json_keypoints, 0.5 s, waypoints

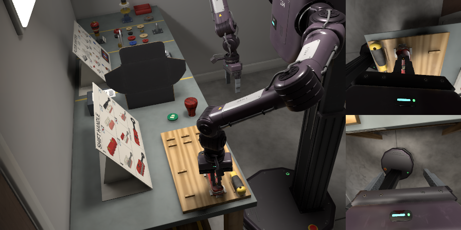R 253 -208 933, 0 18 -98, 17 -97 -17, 110. L 434 349 917, -3 0 -100, 100 -7 -3, 8. Base. Camera 553 1126 1851, 0 -79 -62, -99 8 -10
{"right": {"points": [253.3, -228.7, 1051.2, 242.0, -144.6, 944.3, 264.3, -270.7, 921.8]}, "left": {"points": [437.1, 348.7, 1037.0, 447.7, 347.7, 916.7, 420.0, 349.7, 917.4]}, "base": [0.0, 0.0, 0.000]}

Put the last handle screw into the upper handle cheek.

{"right": {"points": [253.8, -228.8, 1051.5, 242.4, -144.7, 944.7, 264.7, -270.7, 922.1]}, "left": {"points": [437.1, 347.9, 1035.2, 454.7, 343.9, 914.7, 412.8, 352.7, 915.9]}, "base": [0.0, 0.1, 0.000]}
